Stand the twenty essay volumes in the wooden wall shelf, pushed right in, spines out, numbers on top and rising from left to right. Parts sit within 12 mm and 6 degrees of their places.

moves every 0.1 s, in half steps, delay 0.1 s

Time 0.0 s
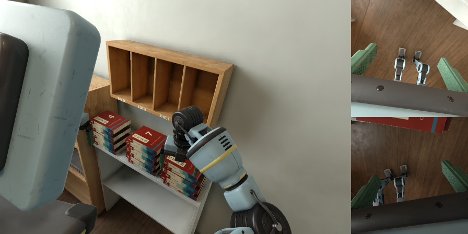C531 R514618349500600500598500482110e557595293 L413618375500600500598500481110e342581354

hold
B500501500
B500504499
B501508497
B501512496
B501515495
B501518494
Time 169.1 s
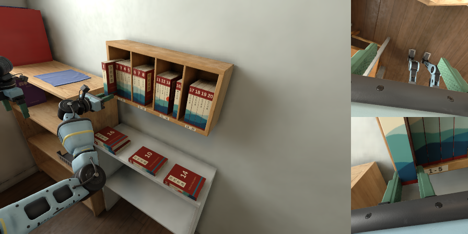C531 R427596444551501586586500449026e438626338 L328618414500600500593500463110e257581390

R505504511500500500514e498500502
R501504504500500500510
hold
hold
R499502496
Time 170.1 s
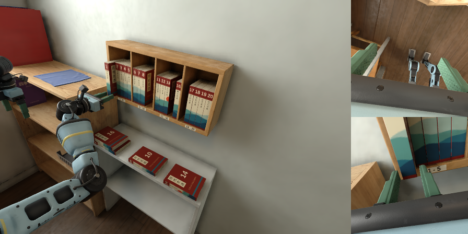C531 R425595440550501587587501450036e439628337 L328618413500600500593500463110e257581391

R522480489
R524488514
R526496534e503480506
R524500542e499478510
R522500542e497480510
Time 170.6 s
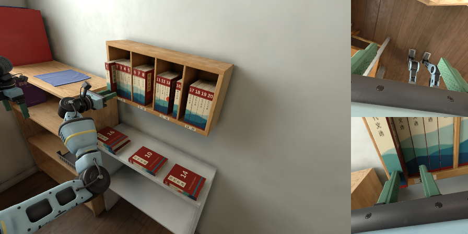C531 R431590440550501586586501450036e442626336 L328618413500600500593500463110e257581390

R518500531
R511500520
hold
R501500504
hold
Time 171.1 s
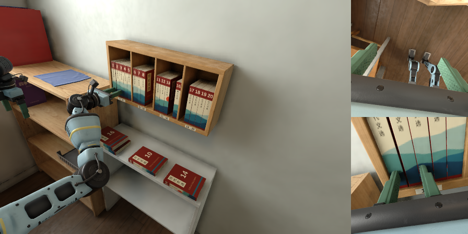C531 R435590447550501586586501450036e441622338 L328618413500600500593500463110e257581390

hold
R495502489
R484502473499500496500
R460506454494498485500
R438514441488496470500
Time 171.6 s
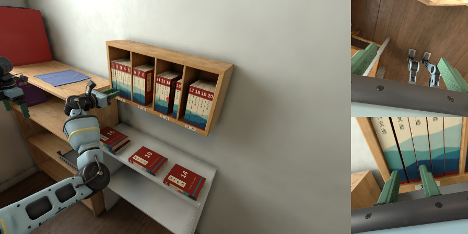C531 R432591443550500586586498450036e441624337 L328618414500600500593500463110e257581391

R426548439478494453500e517520480
R421580444472494440500e519522478
R426604453469494433500e515526478
R429614458469494431500e509526479
R436620465471494433500e502524482
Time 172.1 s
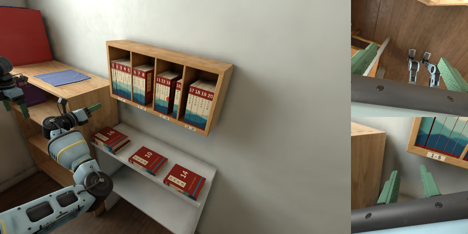C531 R413609428544497590575446461036e445630332 L328618414500600500593500463110e257581391

R438624469471492435500e496524487
R445628478469492435500e489522492
R450630485471492435500e482520498
R456630496472492438500e473518504
R463624505472494442500e469516508
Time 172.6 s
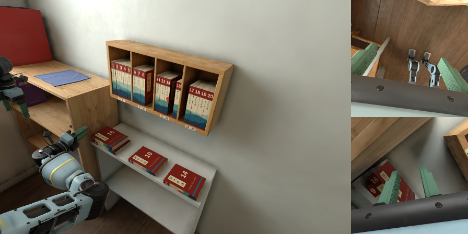C531 R397642421535497594530406486036e444636329 L328618413500600500593500463110e257581390

R477596509478496456500e471512508
R485564506486496472500
R494530503492498487500
hold
R500500500500500500500
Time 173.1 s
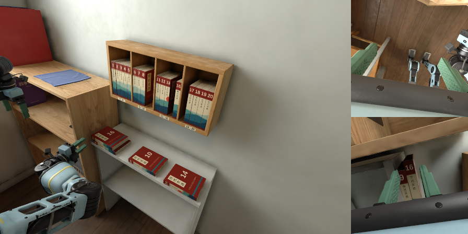C531 R392661423532500595500400500036e437639330 L328618414500600500593500463110e257581390

hold
hold
R503500519500512500500
R507500539498520500500
R511500550498516502500
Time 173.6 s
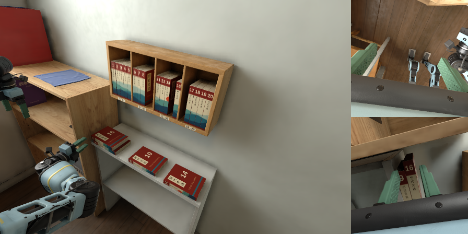C531 R393661425537500593500400500036e435640331 L328618413500600500593500463110e257581390

R521500551
R524500548
R518500541e490484515
R512500530
R508500517500500500464
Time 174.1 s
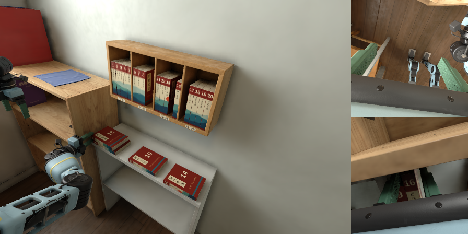C531 R398661438542501591501400501036e427637336 L328618414500600500593500463110e257581391

R503500506
hold
hold
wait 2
R497488494
R498474488
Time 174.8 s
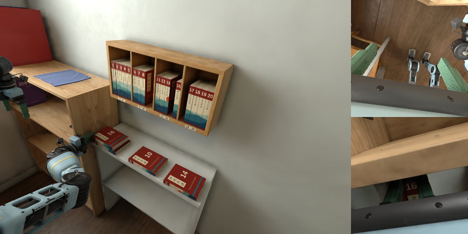C531 R398661439542501591501400501023e426637336 L328618414500600500593500463110e257581391

R517456476504500503500
R543442466507500505500
R565426455514502514500e587480470
R578412446519504521500e592478462
R583406441521504525500e593478453
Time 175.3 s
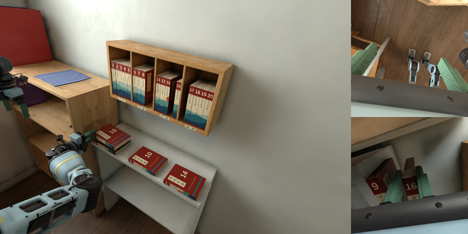C531 R406649432542501591509400497023e440634332 L328618414500600500593500463110e257581390

R585408441522504527500e586478449
R585406443524504528500e578476446
R587406443524506528500e570476445
R587406443524506530500e567476441
R585408443524504530500e561474440
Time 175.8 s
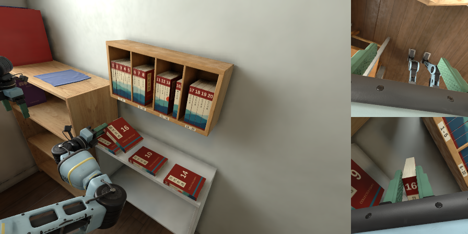C531 R428625416546496588536409477023e462628319 L328618414500600500593500463110e257581390

R587406443524504530500e557470437
R586406445524506530500e551468438
R586408447524506530500e545468440
R586408447524506530500e543466437
R588408448524506530500e539464437
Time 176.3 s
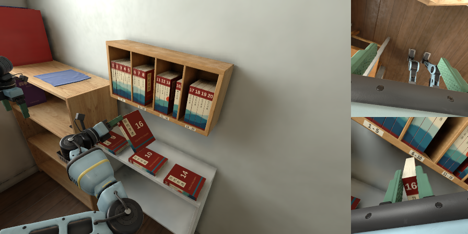C531 R451601402552493585559431458023e477620302 L328618414500600500593500463110e257581390

R588406448524506530500e537462435
R588410448524504532500e529462437
R586410449524504532500e524462441
R588410448524506532500e520462444
R588410448526506532500e515464448
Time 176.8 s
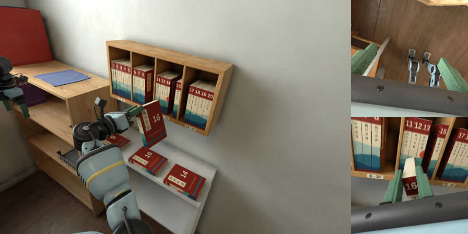C531 R475578388558493581574463444023e486610285 L328618414500600500593500463110e257581390

R584414451524506530500e513468453
R579418455522506527500e510470461
R560438464517504521500
R538458475512504514500
R518480488
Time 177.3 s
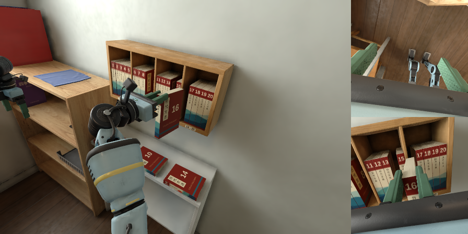C531 R497556375564495577577498436023e489601274 L328618413500600500593500463110e257581390

R506492497
R500498500502500498500
hold
hold
hold
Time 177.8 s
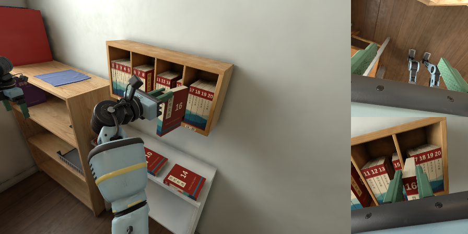C531 R498554374564494576576500436023e489601274 L328618414500600500593500463110e257581391

hold
R507496511505500495500
R511494522509500493500
R511496524
R505498519502500498500
R496496514
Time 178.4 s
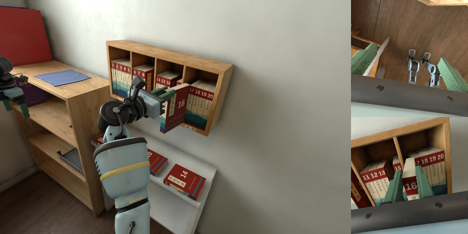C531 R500554378564490576576501436023e488602276 L328618414500600500593500463110e257581391

R488498510
R489498509
R493498505502496498500
R502498500502488498500
R510498499502480498500
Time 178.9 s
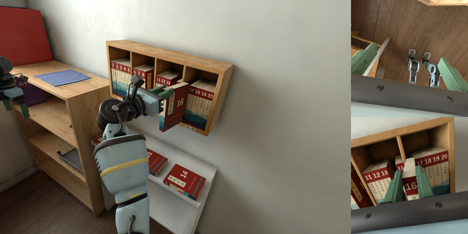C531 R499554380564490577577500436023e488603280 L328618414500600500593500463110e257581391

R514498500502478498500
R516498504502480498500
R516498512502486500500
R516498516500492500500
R510498512
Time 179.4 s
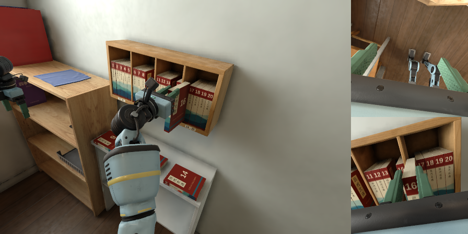C531 R504554381551490585586500448023e489602271 L328618413500600500593500463110e257581391

R503498505502498498500
hold
hold
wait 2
R498496498
R496496497
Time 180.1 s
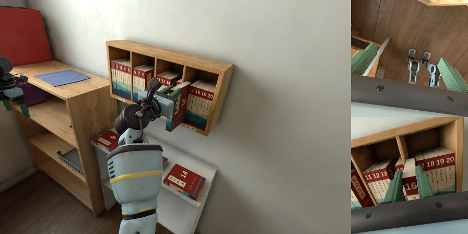C531 R505554382551490586586500449023e489602272 L328618414500600500593500463110e257581391

hold
hold
hold
R512498516500498500500
R524500534498498500500
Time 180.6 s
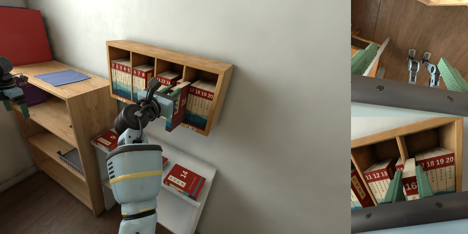C531 R505554382551490586586500449023e489602271 L328618414500600500593500463110e257581391

R532502549
R531502553
R529502551e493496548
R524502542e492498539
R516502527e494500525
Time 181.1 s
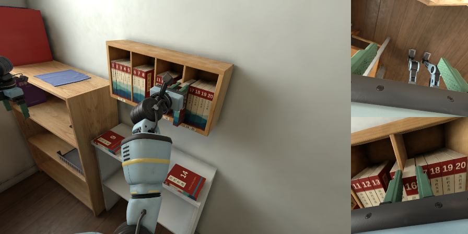C531 R513555395550491586587500450023e487603283 L328618414500600500593500463110e257581391

R509506511500502502515
R502504502500502502513
hold
hold
R498504498498500500500
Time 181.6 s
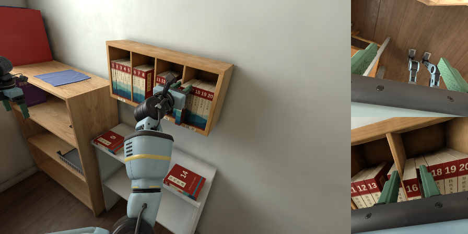C531 R514555398551491586586500449036e487603286 L328618413500600500593500463110e257581390

R492510485496500501500
R486520470493500505500
R493532461491500507500
R504540460489498507500
R516538472
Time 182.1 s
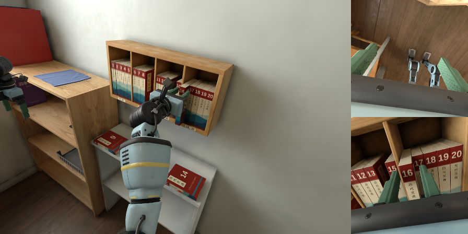C531 R513561391551498586586500449036e488603280 L328618413500600500593500463110e257581390

R522530489498500502500
R521516511
R519504525
R519500535
R521500537
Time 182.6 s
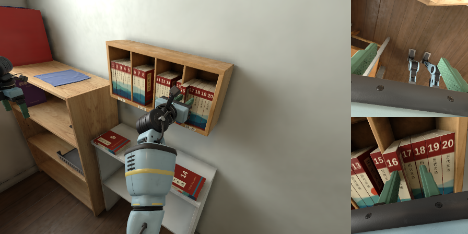C531 R518566392550500586586501450036e488604276 L328618413500600500593500463110e257581390

R518500531
R511500520
R505500509
hold
hold
R493500489
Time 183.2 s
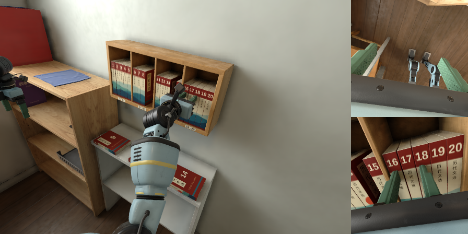C531 R521566397550500586586501450036e487604283 L328618413500600500593500463110e257581390

R487502474496500497500
R492512456486494488500
R500526445471486476500
R506560442457480464500
R507592447450476457500
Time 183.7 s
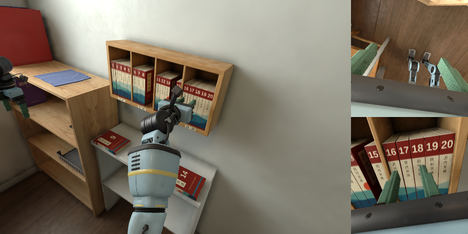C531 R519569389546506588588487454036e489601272 L328618414500600500593500463110e257581390

R509616453446474454500
R508626455444474454500
R508634459444474452500
R510640461444474452500
R509644467444474452500
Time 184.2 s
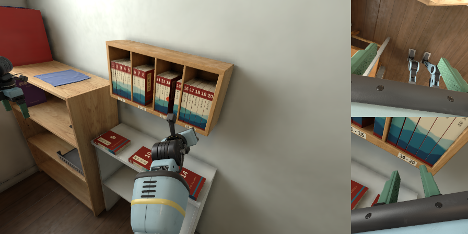C531 R521599376534533588578437494036e488597254 L328618413500600500593500463110e257581390

R508644473446476454500
R507644481446476454500
R506636487450476457500
R503604492462482468500e503516523
R501570496475490478500
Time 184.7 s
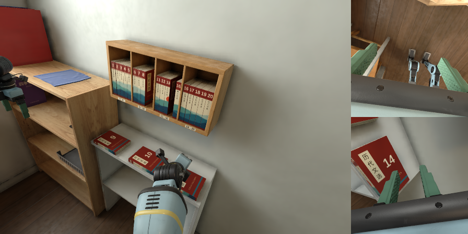C531 R523637369534560573541421545036e488601254 L328618414500600500593500463110e257581390

R502530500488496488500
R500512500
hold
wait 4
R502500500
hold
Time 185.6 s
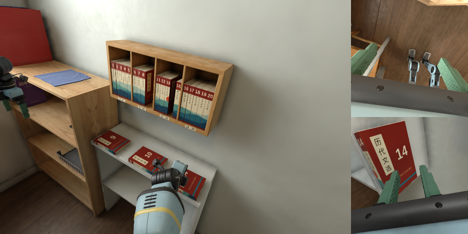C531 R523646369537564567531423556036e488602257 L328618414500600500593500463110e257581390

hold
hold
R511512522
R524524548
R540528576
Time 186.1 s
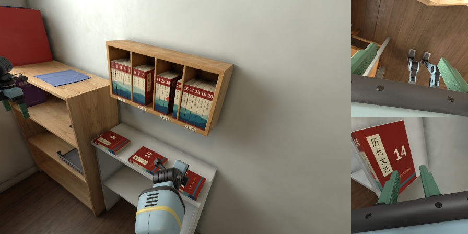C531 R525648372537564567531423556036e488603258 L328617413500600500593500463110e257581391

R552526590
R552524592
R550520588
R542522573
R532530557
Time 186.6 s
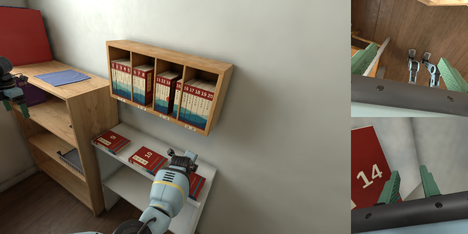C531 R538655395536565567531424557036e485612286 L328618414500600500593500463110e257581391

R520536531
R507534509
R496524485
R486510472e518496456
R481504463
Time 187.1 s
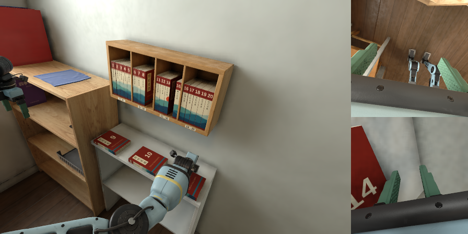C531 R540663399537564567531424556036e480616297 L328618414500600500593500463110e257581390

R477500462
R477502462
R479502463
R482490467
R487472476
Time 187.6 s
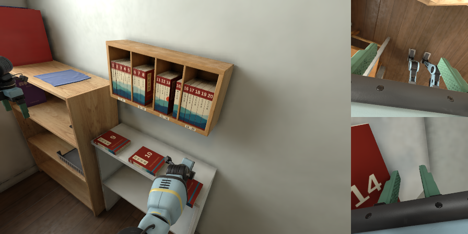C531 R535662389537564567531423556036e485614282 L328618414500600500593500463110e257581390

R487464480
R483466475
R474478442502500500500
R462490400506500497500
R453498374509500495500
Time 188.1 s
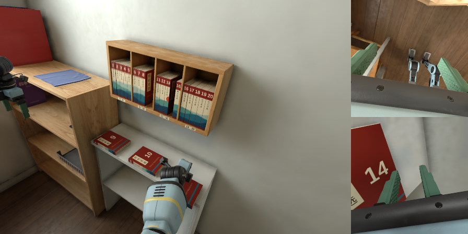C531 R529655377538563568531423555036e488610270 L328618414500600500593500463110e257581390

R462500394511498493500
R483504437513498494500
R499508465513500494500
R504510474513500492500
R506508473515498492500
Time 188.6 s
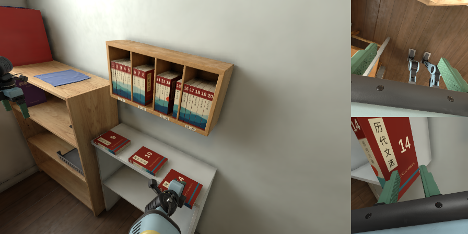C531 R524655357542553574526415546036e486599246 L328618414500600500593500463110e257581390

R504508472515498494500
R506508471513500494500
R506508473513500492500
R506508471513500492500
R506514471518500490500
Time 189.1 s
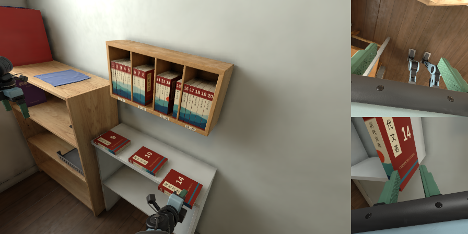C531 R525657349545539580519408534036e485595242 L328618414500600500593500463110e257581390

R508518471520502489500
R508522473522500489500
R506522473522500489500
R506522473522500489500
R506522473522500489500
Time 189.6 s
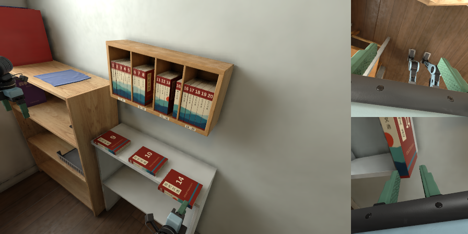C531 R527662342548519586509402517036e485597241 L328618414500600500593500463110e257581390

R502526472522500487500
R499528478520500487500
R498518488513500492500
hold
hold
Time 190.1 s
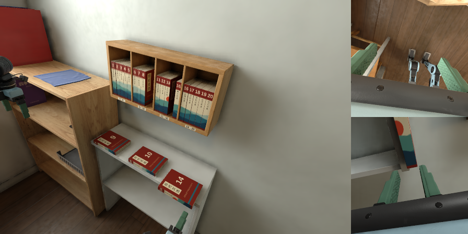C531 R527668336548500588500400501036e485605245 L328618414500600500593500463110e257581390

R500500500
R502500502
R508496515
R514492532
R522494545500502502500
R527498552
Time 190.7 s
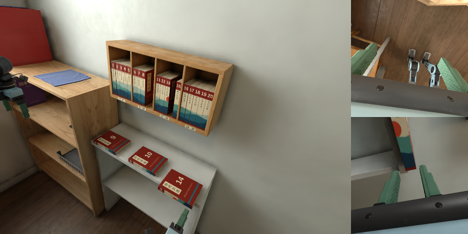C531 R529667339548500588500400501036e485607246 L328618413500600500593500463110e257581390

R528498548
R522500542e504516531
R516500529e503510523
R510498518500500500464
hold
